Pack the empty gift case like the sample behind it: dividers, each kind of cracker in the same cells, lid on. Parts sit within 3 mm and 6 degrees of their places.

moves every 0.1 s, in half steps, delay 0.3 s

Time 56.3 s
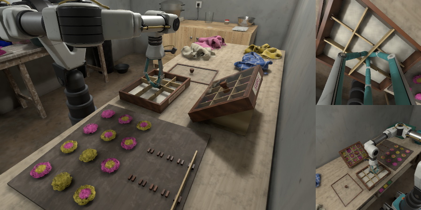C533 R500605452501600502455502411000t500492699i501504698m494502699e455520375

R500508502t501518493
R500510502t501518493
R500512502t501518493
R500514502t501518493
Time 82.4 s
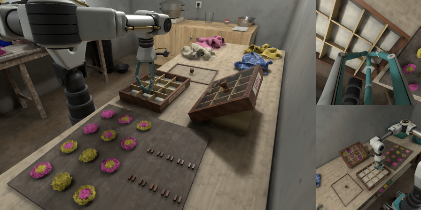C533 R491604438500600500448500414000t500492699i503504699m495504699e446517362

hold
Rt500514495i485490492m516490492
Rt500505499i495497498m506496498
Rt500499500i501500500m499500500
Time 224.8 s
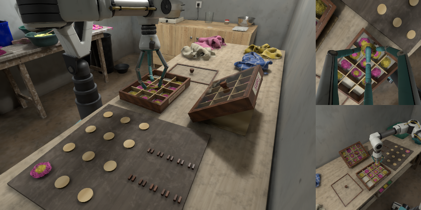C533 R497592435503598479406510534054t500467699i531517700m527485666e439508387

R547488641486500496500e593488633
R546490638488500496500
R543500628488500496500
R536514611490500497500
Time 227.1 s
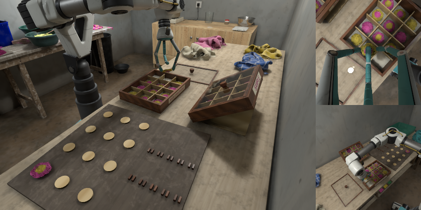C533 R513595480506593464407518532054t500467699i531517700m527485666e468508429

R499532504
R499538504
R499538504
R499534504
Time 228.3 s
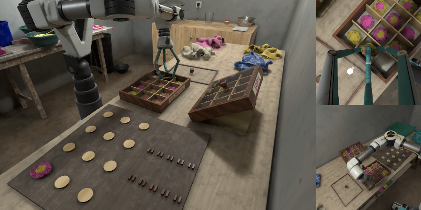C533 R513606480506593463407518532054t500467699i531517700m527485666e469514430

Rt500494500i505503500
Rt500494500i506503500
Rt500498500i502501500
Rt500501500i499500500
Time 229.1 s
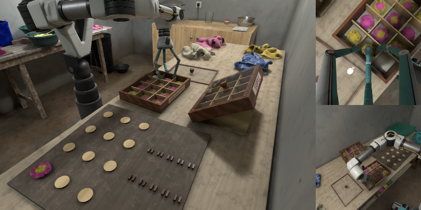C533 R513606480506593463407518531060t500462699i535520700m527485666e469514430

hold
R498482502
R498464500
R495446481502498500500
R489438454504498501500
R482450416508498501500
R475468387512500504500
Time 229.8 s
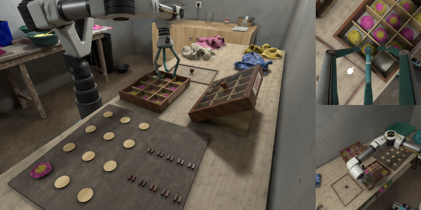C533 R513603479506593464407518531060t500462699i535519699m527485666e469512429

R471484368516500504500
R469492360516500504500
R469494358516498504500
R469494358516498504500e399510379
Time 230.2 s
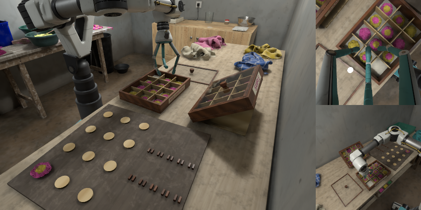C533 R511597469506594467406517531060t500462699i535519699m527485666e463508417

R469496360516498502500e392508388
R469496360516500502500
R464494361516500502500
R458494362516498504500
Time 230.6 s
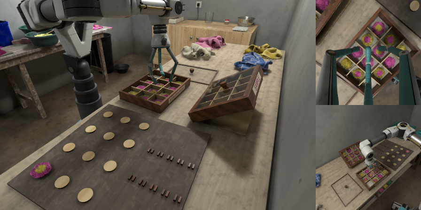C533 R506596443504597477406511532060t500462699i535519699m527485666e444510390

R452494365516498504500
R445494366516498504500
R439494369516498502500
R430494374516498502500
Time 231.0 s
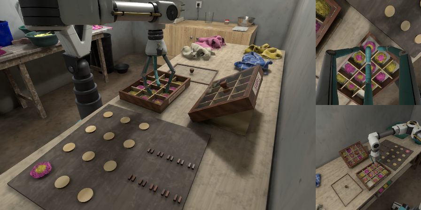C533 R501595423502599485406507532060t500462699i535519699m527485666e429512379

R423494379516500502500e379516459
R416494384516500504500
R410494389516500504500
R403494394517498505500
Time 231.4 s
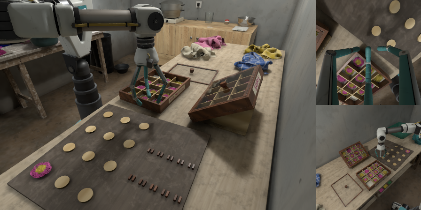C533 R489595400501600496405502531060t500462699i535519699m527485666e404516367

R396494399516498504500
R389494406516498504500
R386494414516498504500
R381494419516498504500
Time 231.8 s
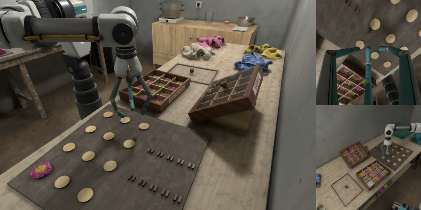C533 R475594382498600506405497531060t500462699i535519699m527485666e385520364

R378496423516498504500
R376496425516498504500
R376496426516500504500
R376496426516500502500
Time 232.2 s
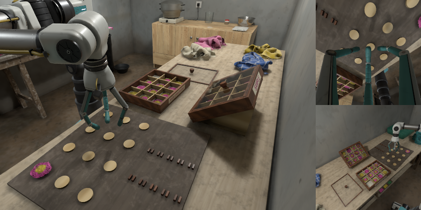C533 R458594369497599514405493530060t500462699i535519699m527485666e371522363

R375496428516498504500
R377496429516498504500
R387506434514498504500
R402518443512498504500
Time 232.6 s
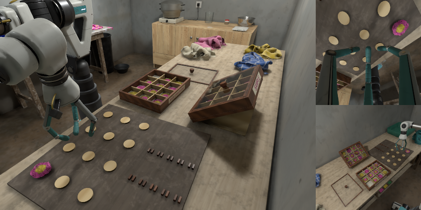C533 R438594357495597523405488528060t500462699i535519699m527485666e356525366

R431532463
R460536482
R484528496502500500500
hold
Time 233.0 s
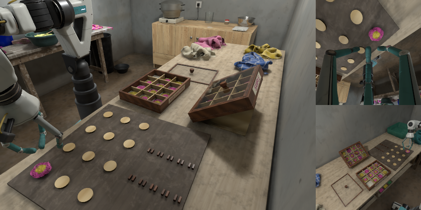C533 R418595345493595532405484526060t500462699i535519699m527485666e345527369

hold
R500500502
hold
hold
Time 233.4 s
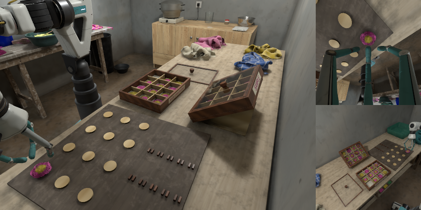C533 R414600344492594533405483526060t500462699i535519699m527485666e344528369

Rt500496500i502502500
hold
hold
hold
hold
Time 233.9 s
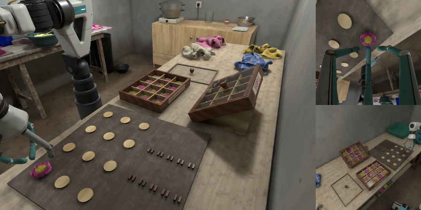C533 R415600344492594533405483526063t500459699i536521699m527485666e344528369

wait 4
R501504494
R504514484
R508524475
R510530471
R508530477
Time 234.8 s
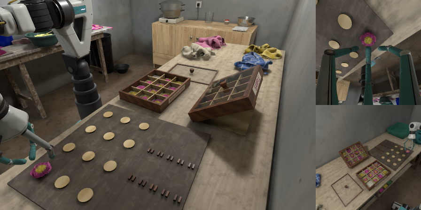C533 R415601343492594533405483526064t500458699i536521699m527485666e345528369

R504526488498500500500
R501518496
hold
hold
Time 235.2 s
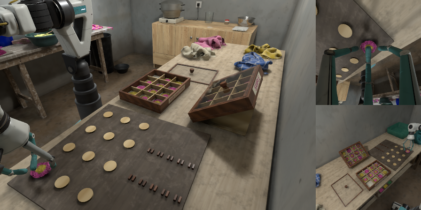C533 R416606339492594533405483526064t500458699i536521699m527485666e349528368

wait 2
Rt500506500i495497500
hold
Rt500506500i495497500
Rt500504500i496498500
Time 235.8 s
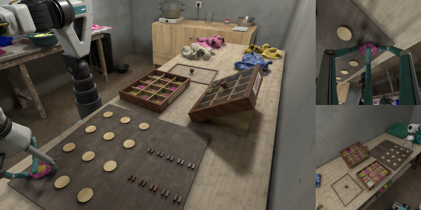C533 R416608338492594533405483526064t500458699i536521699m527485666e349528367

Ri497498500
Rt500503500i496497500
Rt500504500i496496500
Rt500505500i496495500
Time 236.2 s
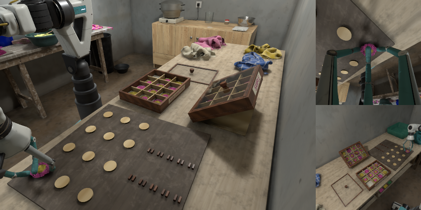C533 R416608338492594533405483526055t500465700i531519699m527485666e349528367

Rt500506499i496494500
Ri496493499
Rt500504499i496492499
hold
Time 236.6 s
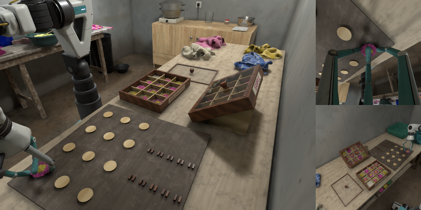C533 R416608338492594533405483526054t500467700i530518700m527485666e349528367

hold
R499480504
R502464510
R516452539496500499500
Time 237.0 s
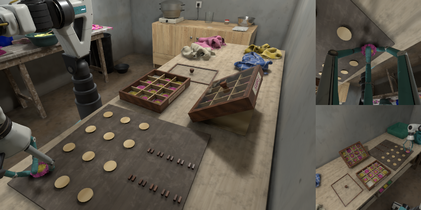C533 R416608338492594533405483526054t500467700i531518700m527485666e349528367

R534452570492500499500
R549462601488500498500
R559472620486500496500
R563480631486500496500
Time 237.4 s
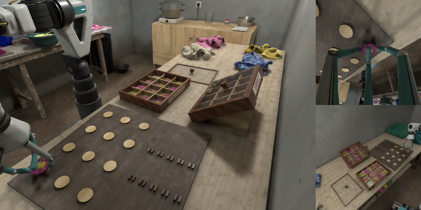C533 R417604339492594532405484526054t500466700i531517700m527485666e348528368

R565482633484500496500
R566484636486500496500
R566484636486500496500
R564486635486500496500e547490485
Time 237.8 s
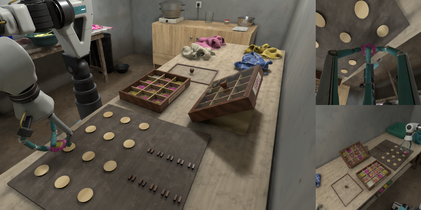C533 R426599356494597525405487527054t500466700i531517700m527485666e346527369

R566486636484500496500
R566484636484500496500
R566486636486500496500e592476482
R565486633486500496500e605468486
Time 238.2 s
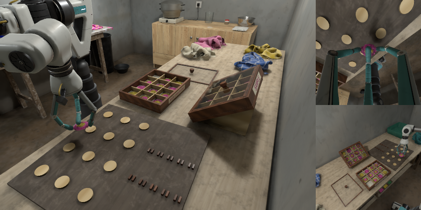C533 R437597377495599516404491528054t500466700i531517700m527485666e351526367

R565486633486500496500e617464489
R563486633484500496500e634466498
R565486633484500496500e645466506
R565484633484500496500e653462517
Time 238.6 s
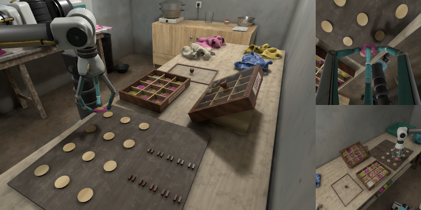C533 R449595398498600508404496528054t500466700i531517700m527485666e367523364

R565486633486500496500e665462535
R565486633486500496500e665460547
R565488633484500496500
R565488633484500496500
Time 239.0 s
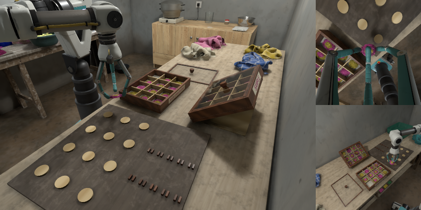C533 R461593421500600497404501528054t500466700i531517700m527485666e398515366

R564486635485498494500
R566486636487498494500
R564488635487500494500
R567488634484500496500e630470629
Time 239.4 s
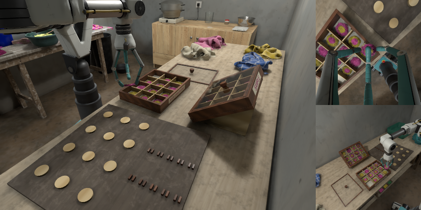C533 R471592439502599490404504528054t500466700i531517700m527485666e420510374

R565488633484500496500
R564486635484500496500
R565490633485500494500
R558502622487500494500
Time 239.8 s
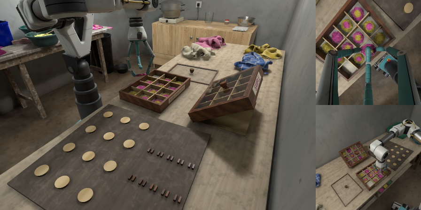C533 R484590462504598480404510527054t500466700i531517700m527485666e450504399

R551516605489498494500
R534530572492500497500
R518536539
R506530515
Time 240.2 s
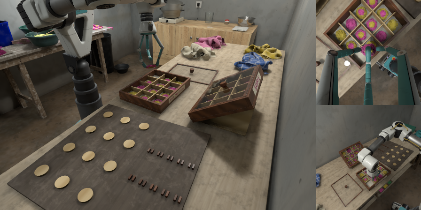C533 R493588480506596473404514526054t500466700i531517700m527485666e462502417

hold
hold
hold
R499500504
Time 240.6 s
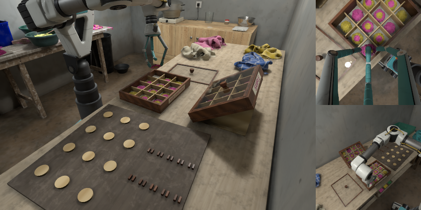C533 R498593489507595469405515526054t500466700i531517700m527485666e467505428

hold
hold
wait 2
R500508502
R500520502500498500500
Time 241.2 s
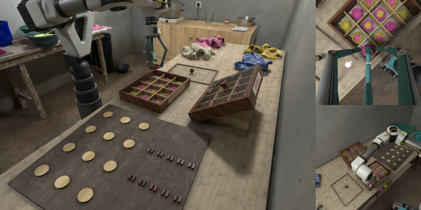C533 R498595489507595470405516526054t500466700i531517700m527485666e467505428

R499532504
R499538504502498500500
R499538504
R500536502
R500530502
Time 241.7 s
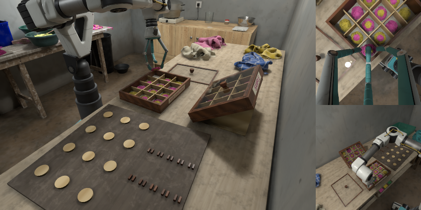C533 R498598489507595470404515525054t500466700i531517700m527485666e468508429

R499524504
R499514504
hold
hold
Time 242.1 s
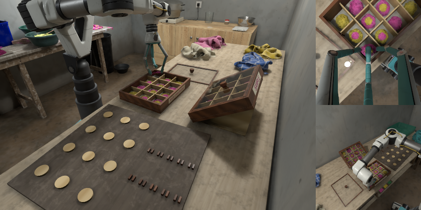C533 R498604489507595470404515525054t500466700i531517700m527485666e468511428

hold
Rt500494500i503502500
Ri504503500
Rt500493500i506503500
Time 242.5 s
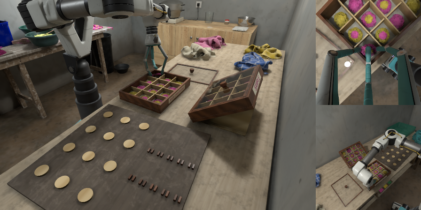C533 R498606489508595471404515525054t500466700i532517700m527485666e469512429

Rt500497500i502502500
Ri499500500
Rt500499500
Ri498499500
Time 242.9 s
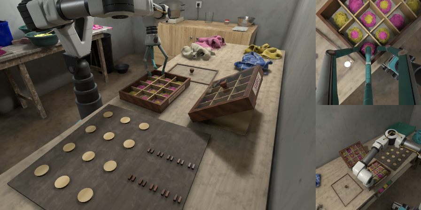C533 R498606490507595471404515525061t500461700i536520700m527485666e469512429

hold
Rt500500501
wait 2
Rt500499500
hold
Rt500498499
R500492502t500507499i494497499m459524534
R500480502t500513500i489494499
R501460494502500502500t500512500i488494499
R502440484504500503500t500511500i489494500
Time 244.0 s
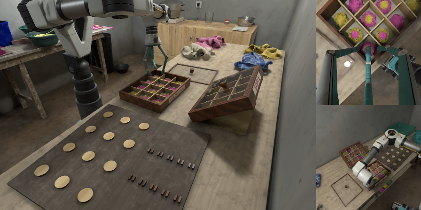C533 R498606489508595471404515525058t500461700i534519700m525485668e469512429

R508434459512502504500t500510500i490494500
R518444424521502505500t500504499i496498499m504497498
R524458394529502506500t500501500i499499500m499500500
R527470377535502507500t500502499i498499499m502499499
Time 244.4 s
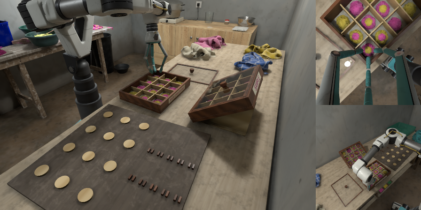C533 R498601488507596471404514525030t500476700i521512699m487508699e467509427

R526480383533502507500t500508499i491495498m507496498
R522496398529504506500t500502500i498499500m499501500
R517514426521502505500t500503499i496498499m503499499
R510528459t500498501i503502502m494503502
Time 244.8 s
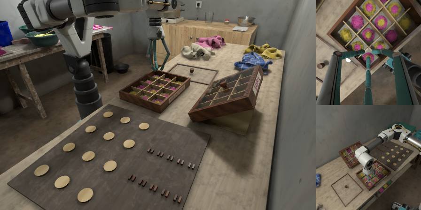C533 R502593475503599485404507527022t500481699i516509699m487507699e458509407

R507528483e488520484
Rt500498501e497508495
hold
hold
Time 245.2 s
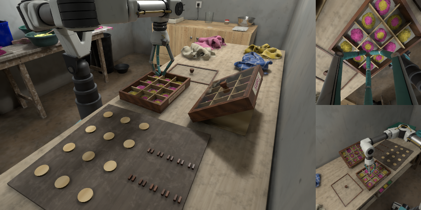C533 R505594461500600500404500529013t500486698i512507698m490506698e448515394

hold
hold
hold
R498498502
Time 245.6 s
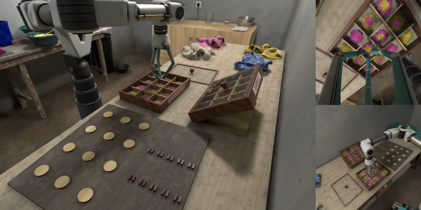C533 R505597461500600500404500529019t500484699i514508700m486508700e448516393

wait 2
R498508500t500504500i495497500m505498500
R500518498
R500532498t500504500i495497500m505498500
R500540498t500504500i495497500m504497500
R498540502t500504500i495497500m504497500
R498534502t500504500i495497500m504497500
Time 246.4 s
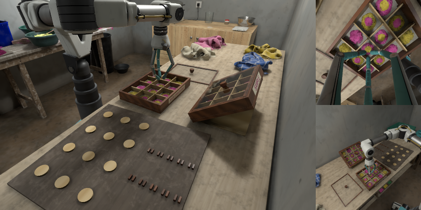C533 R505599460500600500404500529010t500487699i509505700m490506700e448517393

R500524502t500504500m505498500
R500518502t500505500
Rt500505500m504498499
R497504504t500504498i492496497m507496497
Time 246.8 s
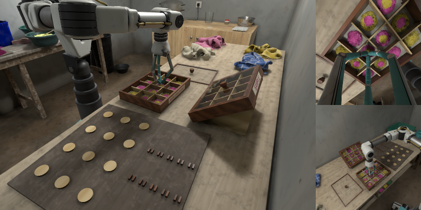C533 R505605460500600500404500529001t500492699i505503700m494503700e448520393

Rt500505498i491495497m508495497
R497502506m508495497
R495502507i492496497
Ri492496497
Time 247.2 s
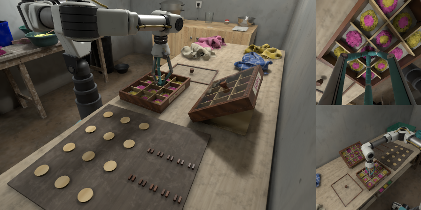C533 R505607460500600500404500529000t500494700i505503701m495503700e448521393

R495502507
R497500506
R497488504t500505498i493496497
R497474506
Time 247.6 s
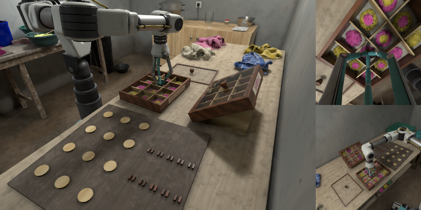C533 R505607460500600500404500529000t500493700i504502700m495502700e448521393

R496450512m507496497
R495436519
R494442525
R494460529
